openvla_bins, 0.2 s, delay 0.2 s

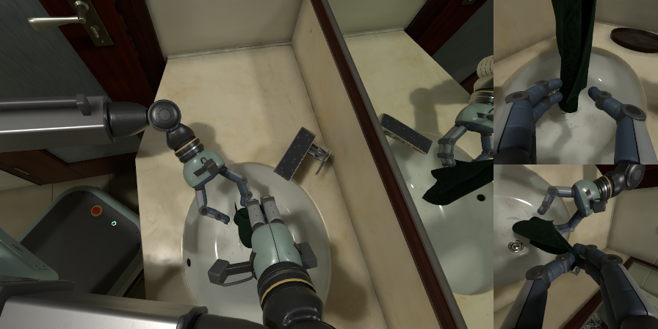R 22 77 434, -12 -37 92, -16 -91 -38, 0, tips 0 -6 146, 12 4 147, -12 4 147. L -28 100 588, 56 80 21, -75 60 -27, 38, tips 0 27 145, 12 -28 146, -12 -28 146. Camera 1451, 6 -34 -94

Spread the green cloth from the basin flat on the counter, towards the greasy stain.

128 128 128 128 128 128 0 128 128 128 128 128 128 128 128 128 128 128 128 128 128 128 50 128 126 128 128 131 128 128 130 128
